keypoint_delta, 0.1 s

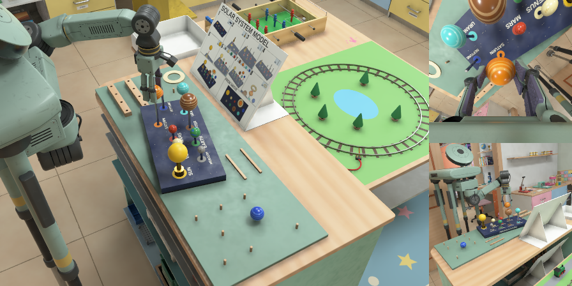R -194 849 1136, 0 100 0, -33 0 -94, 55. Base. Camera 1029, 0 69 73, 100 0 0

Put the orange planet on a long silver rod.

R500512500498499491504499508 B500500500
